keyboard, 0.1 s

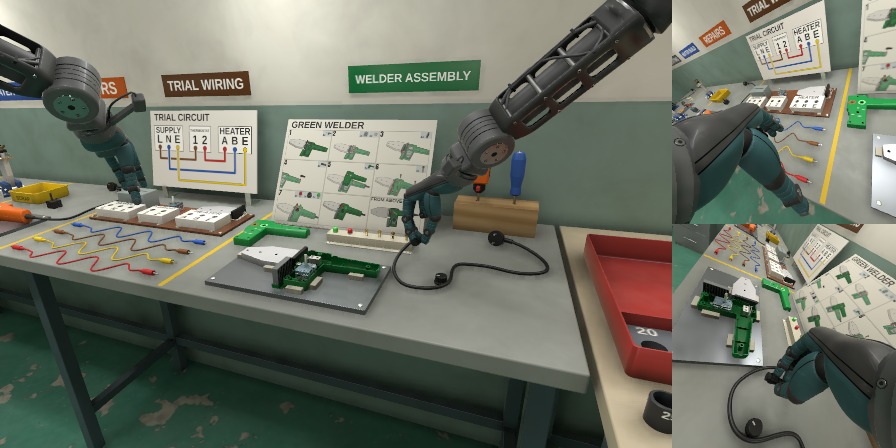R 151 313 725, -4 100 -4, -63 0 77, 6, tips 15 36 124, 25 57 126, 7 57 125, -10 43 56. L -392 204 750, 14 99 7, 37 1 -93, 96, tips 15 12 123, 21 -106 124, 4 -106 125, -13 -107 122. Base. Camera 399, -2 36 93, 100 4 0

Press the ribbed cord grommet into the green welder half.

R> a6 s2 e4 l1 x6
